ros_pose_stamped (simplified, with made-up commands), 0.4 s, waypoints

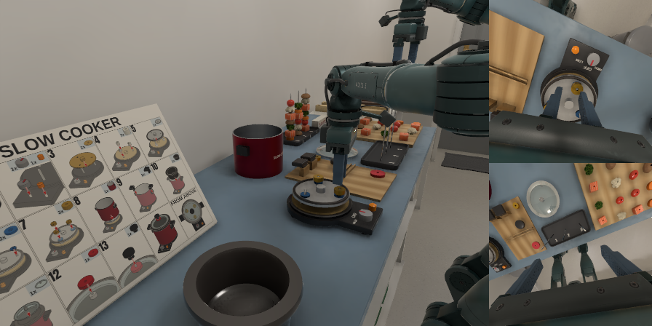R 415 -73 287, 0 0 -100, 0 -100 0, 110. L 373 358 96, -1 0 -100, -32 95 1, 32. Base. Camera 73 949 399, 66 -64 -38, -71 -70 -4
right_pose: {position: {x: 0.4146, y: -0.0730, z: 0.2865}, orientation: {x: -1.000, y: 0.000, z: 0.000, w: 0.000}}
right_gripper: {position: 0.1100}
left_pose: {position: {x: 0.3734, y: 0.3578, z: 0.0957}, orientation: {x: 0.162, y: -0.987, z: -0.003, w: 0.004}}
left_gripper: {position: 0.0316}
base: {forward: 0.0000, left: 0.0000, turn_left: 0.000}

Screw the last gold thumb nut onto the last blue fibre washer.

right_pose: {position: {x: 0.4151, y: -0.0731, z: 0.2861}, orientation: {x: -1.000, y: 0.000, z: 0.000, w: 0.000}}
left_pose: {position: {x: 0.4141, y: 0.3118, z: 0.1059}, orientation: {x: 0.479, y: -0.878, z: -0.004, w: 0.004}}
base: {forward: -0.0002, left: 0.0001, turn_left: 0.000}
